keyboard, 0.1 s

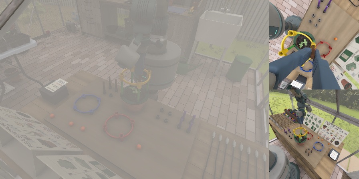R 36 393 571, -1 100 0, -25 0 -97, 10. Base. Camera 1533, 3 66 75, 100 -4 0

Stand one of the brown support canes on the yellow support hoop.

> z11
